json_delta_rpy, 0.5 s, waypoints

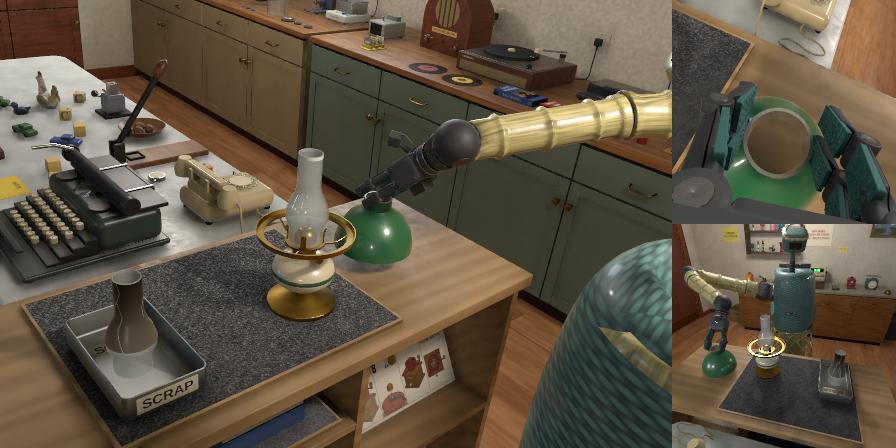R 761 -277 160, 71 6 -70, 8 -100 0, 58. Camera -54 694 742, 61 -64 -47, -69 -72 8

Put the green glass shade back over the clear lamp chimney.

{"arm": {"position": {"x": -2.7, "y": 7.4, "z": 194.0}, "rotation": {"roll": 0.0, "pitch": -0.2, "yaw": 0.2}, "grip": 0.41}}
